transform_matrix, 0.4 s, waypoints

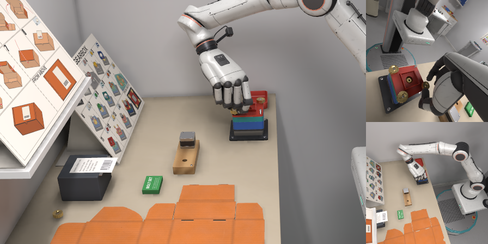R 514 -204 885, -3 3 -100, -63 77 4, 14, tips 24 41 155, 25 91 157, 9 62 95, -14 59 84, -31 58 76. Base. Camera 423 1434 1677, 13 -89 -44, -99 -11 -9
matrix: -0.776 -0.631 -0.026 0.514 -0.631 0.775 0.034 -0.204 -0.001 0.043 -0.999 0.885; gripper: 0.014; thumb: 0.024 0.041 0.155; index: 0.025 0.091 0.157; middle: 0.009 0.062 0.095; ring: -0.014 0.059 0.084; little: -0.031 0.058 0.076
base: 0.000 0.000 0.000

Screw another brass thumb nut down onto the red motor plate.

matrix: -0.169 -0.985 -0.043 0.511 -0.986 0.168 0.009 -0.204 -0.002 0.043 -0.999 0.887; thumb: 0.024 0.042 0.155; index: 0.025 0.091 0.156; middle: 0.008 0.062 0.106; ring: -0.014 0.056 0.091; little: -0.030 0.056 0.082
